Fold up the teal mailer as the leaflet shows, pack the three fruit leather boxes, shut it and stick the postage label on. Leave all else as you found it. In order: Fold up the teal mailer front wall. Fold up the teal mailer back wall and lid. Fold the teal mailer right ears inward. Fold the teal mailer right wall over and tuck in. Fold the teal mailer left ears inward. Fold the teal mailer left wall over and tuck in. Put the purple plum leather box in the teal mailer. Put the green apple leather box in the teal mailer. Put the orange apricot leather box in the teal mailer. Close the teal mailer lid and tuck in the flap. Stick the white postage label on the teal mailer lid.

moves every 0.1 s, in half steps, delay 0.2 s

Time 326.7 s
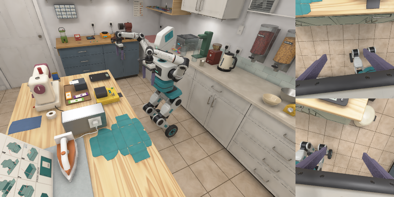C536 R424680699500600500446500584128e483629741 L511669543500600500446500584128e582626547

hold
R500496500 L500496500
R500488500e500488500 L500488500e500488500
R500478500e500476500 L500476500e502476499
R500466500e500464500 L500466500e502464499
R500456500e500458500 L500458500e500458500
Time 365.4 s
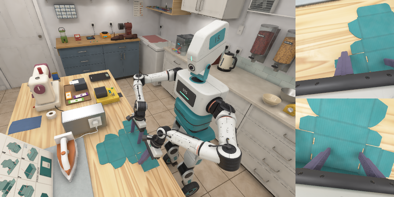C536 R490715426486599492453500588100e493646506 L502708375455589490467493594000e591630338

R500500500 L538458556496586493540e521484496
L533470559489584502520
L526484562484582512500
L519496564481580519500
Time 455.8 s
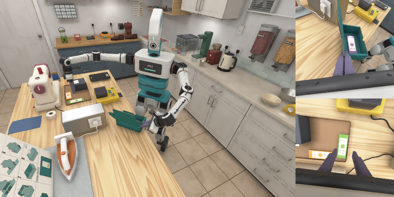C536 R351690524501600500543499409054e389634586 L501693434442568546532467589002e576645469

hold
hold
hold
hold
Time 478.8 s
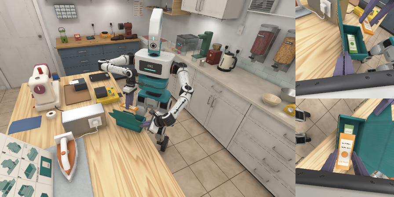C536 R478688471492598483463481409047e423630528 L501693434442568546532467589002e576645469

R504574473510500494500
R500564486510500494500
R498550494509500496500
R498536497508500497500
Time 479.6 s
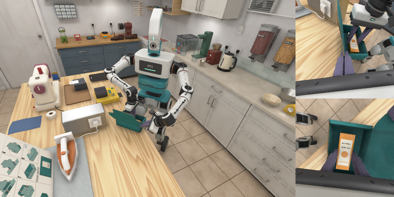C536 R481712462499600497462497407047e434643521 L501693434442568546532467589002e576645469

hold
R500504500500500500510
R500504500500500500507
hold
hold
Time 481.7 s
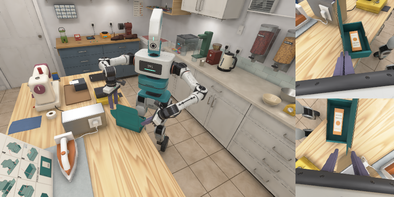C536 R451674459501600500461500408045e425625528 L502693437434571524534500594002e601647473

hold
R499504498e498494501
R499516498
R497530499
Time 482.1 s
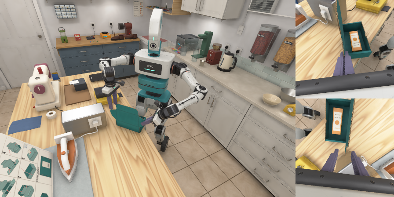C536 R450674458500600500461500408045e426625527 L502693437434571524534500594002e601647473

R496546500
R494552499
R496546498
R497534499
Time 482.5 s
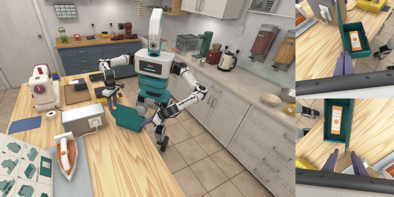C536 R449680458500600500461500408045e424627528 L502693437434571524534500594002e601647473

R497518499
hold
R500500500
R500500500500500500460
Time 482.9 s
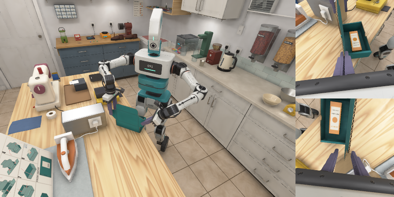C536 R449687458500600500461500408045e423631528 L502693437434571524534500594002e601647473

R500500500500500500460
R500500500500500500460
hold
R500500500500500500474
hold
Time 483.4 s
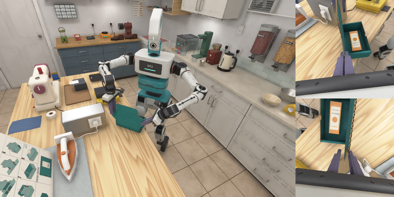C536 R449687458500600500461500408015e423631528 L502693437434571524534500594002e601647473

hold
hold
hold
hold
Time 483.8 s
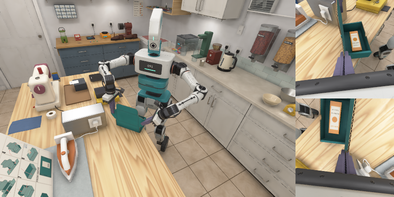C536 R449687458500600500461500408002e423631528 L502693437434571524534500594002e601647473

R504500502500518500500 L498502504500482500500
R504500507500538500500 L494502509500460500500
R508500509498552501500e493494504 L494504513500446500500
R512500507500560500500 L495504515500440500500
R513500506500560500500 L496504517500442500500e541468519
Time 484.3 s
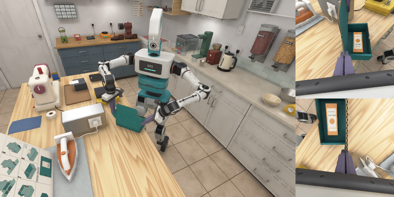C536 R449687459500600500444500417002e422631528 L502693438430571510515500599002e608647475

R513500506500556500500 L495504518502448499500
R513500506502556499500 L493504519502450499500e504488502
R512500504502556499500e503504498 L492506517503450498500e488516493
R514498503502556499500e505494497 L491506515503448498500e471532485
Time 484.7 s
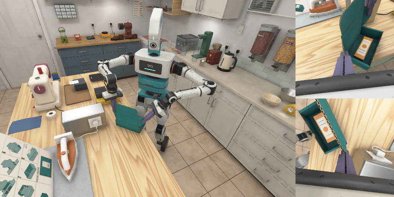C536 R451688461500600499414499448002e421630529 L502692441432570479471501596002e618641480

R516500502500562500500 L488506515502442499500e449530476
R514500500500566500500 L487506513502438499500
R514498500502566499500 L484506512502438499500
R513500499500564500500 L486506511500440500500
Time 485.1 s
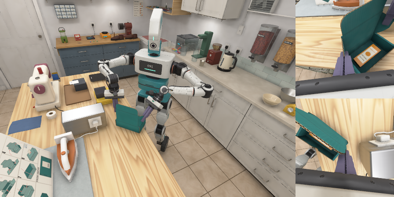C536 R454687462500600499400499491002e421630529 L500692444448570452433501574002e613646477

R514502503489552502500 L490510511492450505500
R513506509478538507500 L494512513480464510500e432526491
R511510517467522512500 L500516514469482515500e465532501
R509514521460508516500 L504520514461494518500e488542508
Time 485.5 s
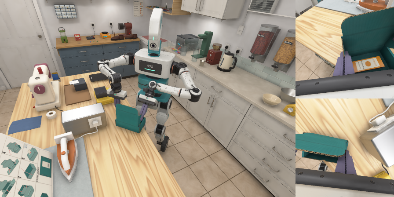C536 R457688462497600493406500533002e421630530 L498693446470565430408501540002e592650471

R508518523459500517500 L507520515459500517500e493546512
R507518522460500516500 L507520515460500516500e489546512
R506518517464500514500 L505520511464498514500
R505516516470500512500 L504518509470498512500
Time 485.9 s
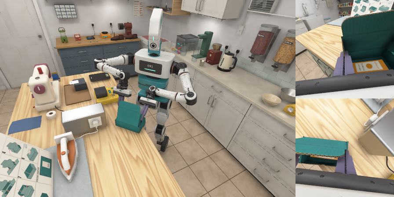C536 R459691467485591463408500539002e411631538 L499696449466536413407499536002e587659472

R504510509484500505500 L503512505484498505500
hold
L500504500502500499500
R502498499
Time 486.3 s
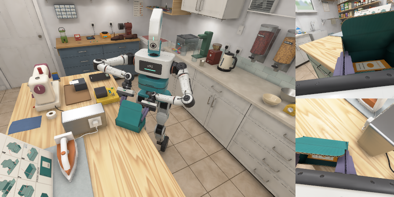C536 R460694469478582446408501538002e408634541 L499698451464517408407499536002e585667474

hold
hold
L500504500
hold
R501498502
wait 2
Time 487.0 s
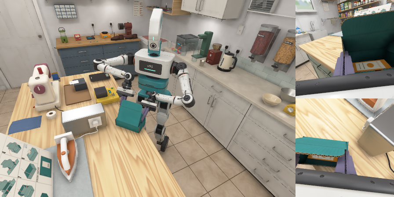C536 R460694469478582447408501539002e409634540 L499698450464517408407499536002e585666474

R500498500500500500528
hold
R500500500
hold
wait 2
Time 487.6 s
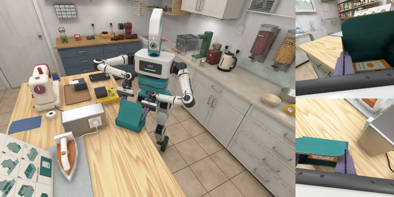C536 R460694469478582447408500539012e409634540 L499698450464517408407499536002e585667474

hold
R504490507
R508474516500500500510e498480504
R510454527e497470507
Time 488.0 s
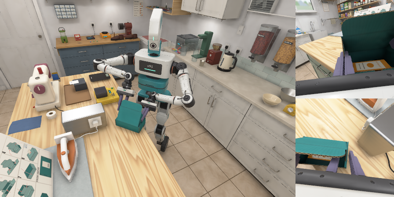C536 R460694469478582447408500539030e409634540 L499698451464517408407500536002e585667474

R513438535e498462508
R509418530503498501500e499456510
R501402513504494502515e501448513
R498416494510474508500
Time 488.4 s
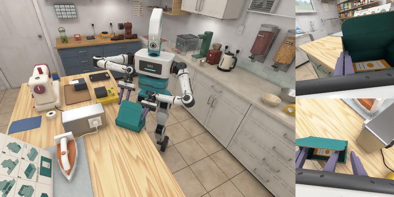C536 R462682476478582446408501538040e408628542 L499698451464517408407500536002e585666474

R502450477519446519500
R504478469525428524500
R506492468529422527500
R504496469529422527500
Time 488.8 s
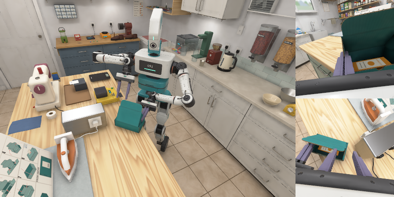C536 R463667474485585450401489510055e408619544 L499698451464517408407500536002e585666474

R503496472526422526500
R502496473526420526500
R500494471527420528500
R512500471526426526500e551486460
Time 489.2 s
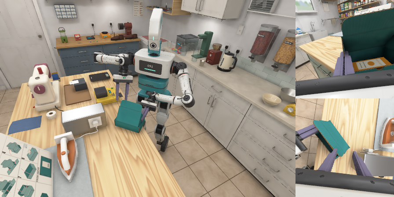C536 R464666467494593464417475450055e412619541 L499698451464517408407500536002e585666474

R527506471522434524500e560486457
R546516475515452516500e560498457
R563528483e549504466
R556534502e526508481
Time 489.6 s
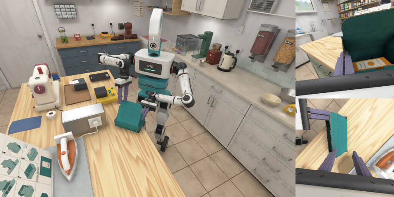C536 R468666461492597479459477412055e422616532 L499698451464517408407500536002e584667474

R537536524498500501500
R518542529
R511552524
R504558509
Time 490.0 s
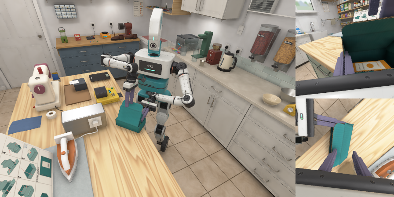C536 R478673463491597479464477410054e429618527 L499698451464516408407499537002e585667474

R500556496
R495550489
R495544484502500499478
R494532487
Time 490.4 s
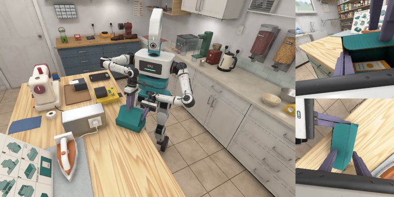C536 R478684464491597479464477410055e427623527 L499698451464516408407499536002e585667474

hold
hold
hold
R500504500
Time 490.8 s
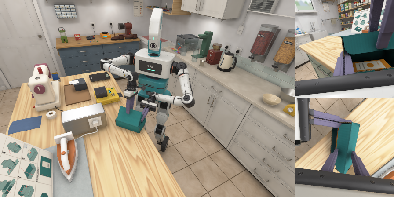C536 R478688462491598480464478409038e427626526 L499698450465517408407500536002e585667474

hold
hold
L500502500503500501514
hold
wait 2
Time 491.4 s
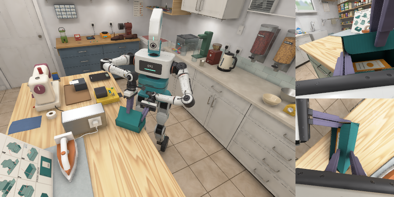C536 R477688462491597479464478409034e427626526 L499698450465517408407499536002e585667474

L502498503500500500500
L506496517
L513494535
L519490552
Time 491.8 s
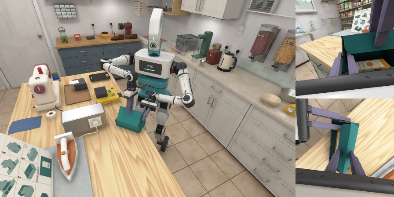C536 R477688462491597479464478409034e427626526 L500698451464517408407499536016e585667474

L530488554e510532515
L550490530e552532521
R500504500500500500500 L563492495506500498500e592516524
R500510504491500504500 L545492459525500494500e597488518
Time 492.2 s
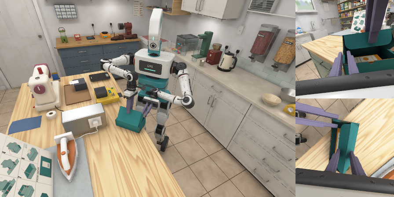C536 R477688462491597479464478409034e427626526 L505696462464518408407499536016e585671476

R503516508481500507500 L518490439542502487500e580470510
R504520509477500508500 L503486441551504486500e553466504
R504520509475500509500 L496484460555506486500e521474496
R503522512476500511497 L492484472557506485500e494474487
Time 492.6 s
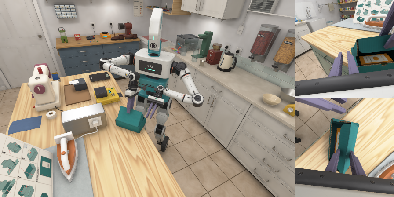C536 R478690463487595470465467412033e426626527 L513694453466540415407497536016e604670480

R502522511476500511500 L489482483560506483500e470470476
R502524511473500510490 L487476499567506483500e447462470
R502526511473500510500 L486472511569506482500
R504526509476500511508 L488474515557506485500
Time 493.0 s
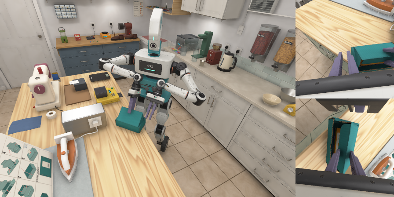C536 R479694466480585452469448421033e424627528 L511690447470576443408492538016e604664477

R503522508479500509520e513508491 L491484513538504490500e461468484
R502512506 L496494505518502495500e487476491
R499504503498500501500 L500498500
hold
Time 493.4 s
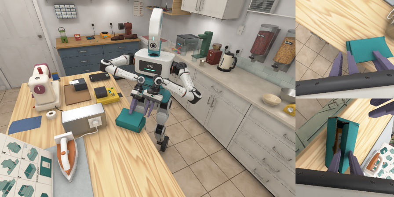C536 R480698468475574437473432431038e426629526 L509685449476594476408486537016e592656472

R498502501508500497500
R500504504522500490500 L500502500
R501504509538502485500
R502504511547502481500
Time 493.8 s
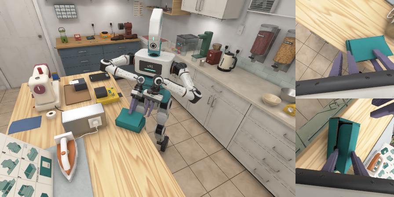C536 R480698468476576440472436429045e426629526 L509685449476594476408486537016e592654471

R505504511553500478514
R505506516554500477500
R507510519554500477500
R508514516553500478500
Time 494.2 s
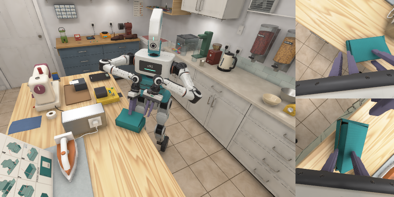C536 R480699470488595472465469412049e424629528 L509685450476594476408486537016e592654472

R507520515545500481500
R504524509528500489500
R500524504512500497500
hold
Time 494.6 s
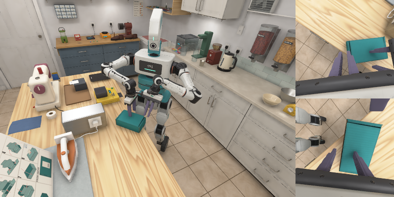C536 R482701473503600507463507408060e428634524 L509685449476594476408486537016e592654472

hold
R501508502502500499500
hold
hold
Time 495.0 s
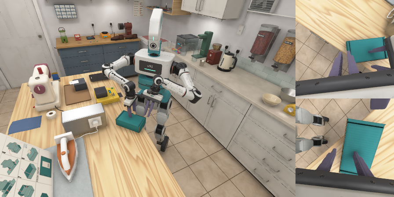C536 R482703473503600509463509408060e430636523 L509685450476594476408486537016e592654472

R496488500495500503500e493486504
R488464500487500506485e483470511
R468430506475500509500e457448533
R443412515468498513500
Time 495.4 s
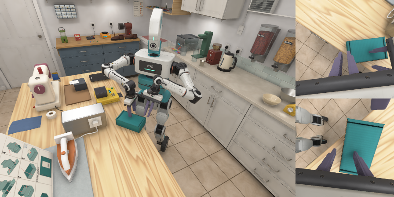C536 R481701473502600506463506407060e429635524 L509685449476594476408486537016e592654472

R413418532468494513500
R391432544472490511500
R380442551474488512500
R377448553477486512500e417490622
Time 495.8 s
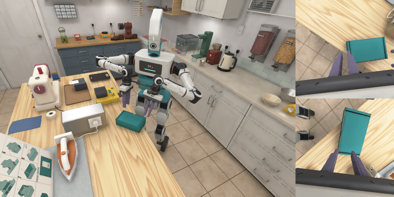C536 R467684478494598482466481408045e416624535 L509685449476594476408486537016e592654471

R373456553483486518500e431496625
R368464554486486523500e447506622
R363474553494486528500e461514613
R359484550502486532500e474518597
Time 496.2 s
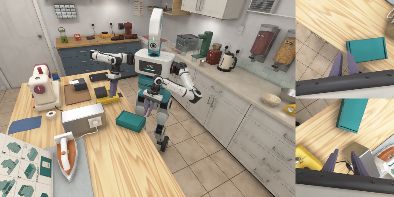C536 R439673489486593465479463410045e397622561 L509685450476594476408486537016e592654472

R356496550508486538500e484518586
R355502548513486542500
R353504549515486542500
R353508549518486543500
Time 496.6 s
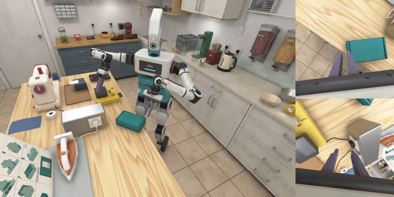C536 R409670500468587463499460408045e390626585 L509685450476594476408486537016e592654472

R354510554525490543500
R355516560534494542500
R360524566549500540500
R362528574563506538500e499498479
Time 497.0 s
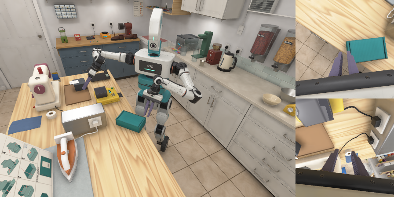C536 R377672511445579472518478404045e390632599 L509685450476594476408486537016e592654472

R368532580576514537500
R375534587585522536500
R396538586586528526500
R417536582576532515500
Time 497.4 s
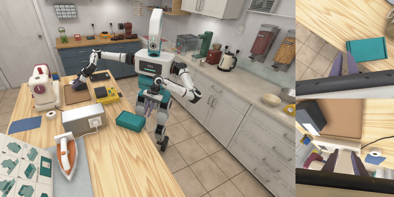C536 R348678528425565513511531406045e389632596 L509685450476594476408486537016e592654471

R444534572565534506500
R463532564553534497500
R477532557543536494500
R485532555538536490500
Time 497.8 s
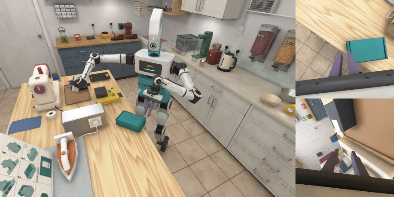C536 R332686545430539559488576436045e390636578 L509685449476594476408486537016e592654471

R490528544534532490500
R494522535526526493500
R497518525520520494500
R499510513
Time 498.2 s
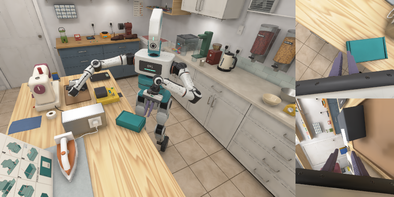C536 R328692556451523584481591463045e396645561 L509685449476594476408486537016e592654471

hold
R500500500500500500500
hold
hold
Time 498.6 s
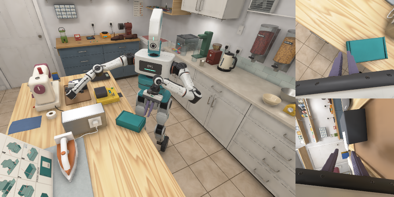C536 R328694559457519588480594471045e401653553 L509685450476594476408486537016e592654471

hold
R498500501
R494502509
R489504519
R486504526
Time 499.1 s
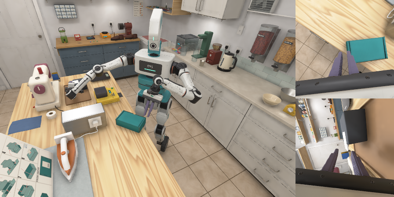C536 R328694559457519588480594471045e401653553 L509685449476594476408486537016e592654471

R485504529
R485504529
R484504527502502499500
R484504527
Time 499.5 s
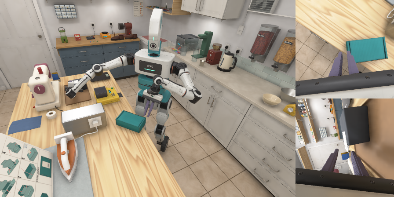C536 R325695564457519588480594471045e399653557 L509685450476594476408486537016e592654472

R486506526
R487504528
R486504523501500502500
R493502514
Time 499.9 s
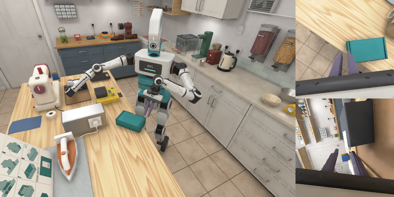C536 R322696570458518589481594472045e397653560 L509685449476594476408486537016e592654471

R498502504500500500500
hold
R502500499500500500460
R502500499500500500460
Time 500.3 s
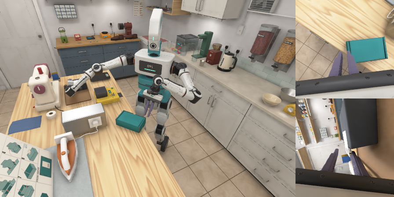C536 R320697573458517589480594472045e397654561 L509685449476594476408486537016e592654471

R500498500500500500460
hold
hold
hold
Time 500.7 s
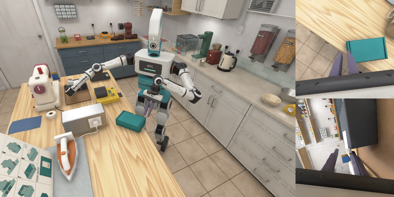C536 R320696573458518589480594472045e397654562 L509685449476594476408486537016e592654472

R500502500500500500461
hold
R500498500
hold
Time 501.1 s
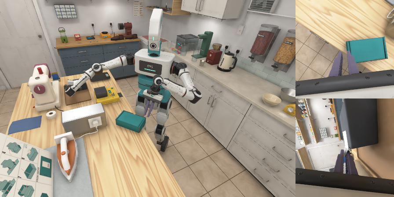C536 R320697573458518589480594472000e397654561 L509685449476594476408486537016e592654471

hold
hold
hold
hold
